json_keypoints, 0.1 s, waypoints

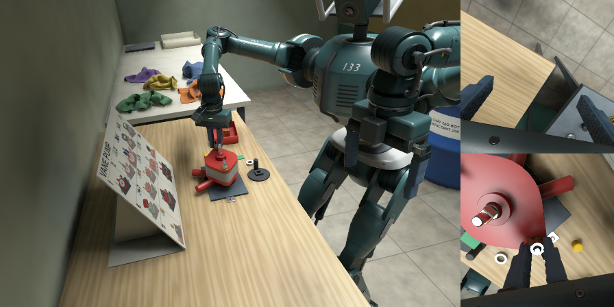R 429 -203 105, 0 -1 -100, 67 -75 0, 17. L 406 389 289, 0 0 -100, 0 100 0, 110. Base. Camera 850 689 624, -41 -77 -49, -86 50 -8
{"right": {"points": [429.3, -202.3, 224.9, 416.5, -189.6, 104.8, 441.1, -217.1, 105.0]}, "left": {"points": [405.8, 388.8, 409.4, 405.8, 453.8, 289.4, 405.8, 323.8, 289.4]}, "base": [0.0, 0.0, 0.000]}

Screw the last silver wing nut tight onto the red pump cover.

{"right": {"points": [429.3, -202.0, 225.0, 419.6, -191.9, 104.9, 437.9, -214.2, 105.0]}, "left": {"points": [405.6, 388.9, 409.4, 405.6, 453.9, 289.4, 405.6, 323.9, 289.4]}, "base": [0.5, 0.3, 0.000]}
